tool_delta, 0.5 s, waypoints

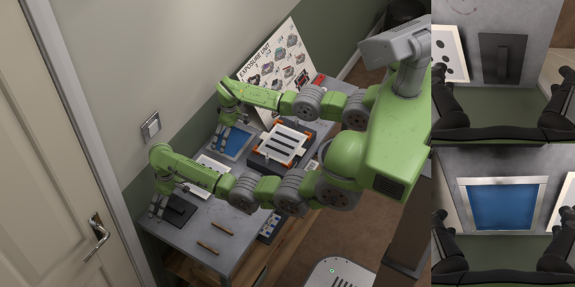R -48 1503 1318, 0 100 1, -54 0 -84, 126, tips 18 -96 131, 18 96 133, -18 96 133, -18 -96 133. L -264 1486 1006, 0 100 1, -56 1 -83, 126, tips 18 96 131, 18 -97 132, -18 -97 132, -18 96 132. Base. Camera 1562, -6 76 65, 100 7 0

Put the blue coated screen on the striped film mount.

R498499526t500500500i500500500m500500500r500500500 L500501501500500501500t500500500i500500500m500499499r500500500 B500500500
